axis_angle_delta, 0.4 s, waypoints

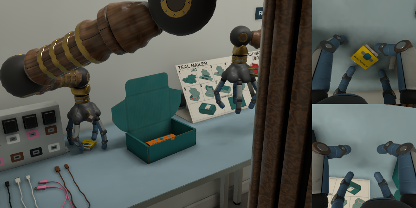R 455 -289 153, 0 0 -100, 63 77 0, 95, tips 0 -57 178, 58 0 178, -1 57 178, -57 0 179. L 734 280 25, 0 0 -100, -67 74 0, 80, tips 0 50 179, 74 1 187, 0 -50 179, -80 0 187. Base. Camera -405 577 590, 82 -46 -34, -50 -87 -4

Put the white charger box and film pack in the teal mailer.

right position: 0.0 0.0 0.0; rotation: -0.09 0.64 -0.76 0.6; thumb: 0.0 0.0 0.0; index: 0.0 0.0 0.0; middle: -0.1 -0.1 0.0; ring: 0.0 0.1 0.0
left position: -0.2 -0.1 0.5; rotation: -0.35 -0.43 -0.83 0.6; gripper: 7.9; thumb: 0.0 0.0 0.0; index: -0.2 -0.1 0.1; middle: 0.0 0.1 0.0; ring: 0.3 0.0 0.0
base: 0.0 0.0 0.0
